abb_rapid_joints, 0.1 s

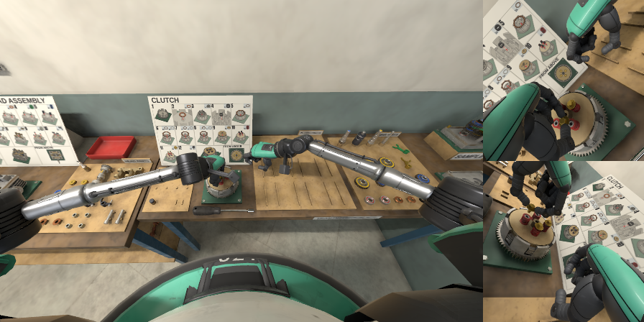R joints 44 47 -67 95 81 -36 -30, 468 -78 72, 8 16 -98, 46 87 18, 14, tips 17 26 106, 17 68 108, 6 43 74, -10 40 66, -21 39 60. L joints 49 46 -80 120 23 -67 64, 404 60 93, 0 -1 -100, -96 29 0, 5, tips 18 -32 107, 19 -59 108, 7 -45 65, -10 -42 57, -22 -41 52. Torso joints 412. Base. Head -3 51. Camera 79 -3 596, 62 -3 -78, -5 -100 0
T_ROB_R: MoveAbsJ [43.8,46.7,-66.7,95.2,80.6,-36.4,-30.2], vmax, fine, tool0;
T_ROB_R: g_MoveTo 14.4;
T_ROB_R: Set_thumb [17.0,26.3,106.5];
T_ROB_R: Set_index [17.3,67.8,108.0];
T_ROB_R: Set_middle [6.1,43.5,73.9];
T_ROB_R: Set_ring [-9.5,40.3,65.7];
T_ROB_R: Set_little [-21.2,38.8,59.8];
T_ROB_L: MoveAbsJ [49.4,45.7,-79.8,119.5,23.2,-66.8,63.6], vmax, fine, tool0;
T_ROB_L: g_MoveTo 4.9;
T_ROB_L: Set_thumb [17.9,-32.1,106.6];
T_ROB_L: Set_index [18.5,-59.3,108.2];
T_ROB_L: Set_middle [6.6,-44.7,64.7];
T_ROB_L: Set_ring [-10.1,-42.0,57.3];
T_ROB_L: Set_little [-21.6,-41.3,52.1];
Set_torso [411.6];
Set_base [0.0,0.0,0.0];
Set_head [-2.9,50.9];

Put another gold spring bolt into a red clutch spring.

T_ROB_R: MoveAbsJ [43.8,46.7,-66.7,95.3,80.5,-36.4,-30.2], vmax, fine, tool0;
T_ROB_R: g_MoveTo 14.3;
T_ROB_R: Set_thumb [17.0,26.4,106.5];
T_ROB_R: Set_index [16.9,67.6,108.1];
T_ROB_R: Set_middle [6.1,43.8,73.7];
T_ROB_R: Set_ring [-9.5,40.4,65.8];
T_ROB_R: Set_little [-21.0,38.8,59.9];
T_ROB_L: MoveAbsJ [48.5,47.1,-79.1,119.1,24.7,-62.9,63.5], vmax, fine, tool0;
T_ROB_L: g_MoveTo 0.9;
T_ROB_L: Set_thumb [17.8,-33.2,104.9];
T_ROB_L: Set_index [18.7,-55.4,106.1];
T_ROB_L: Set_ring [-10.5,-41.5,57.8];
T_ROB_L: Set_little [-21.3,-41.3,52.1];
Set_base [0.1,0.1,0.0];
Set_head [-3.0,50.8];
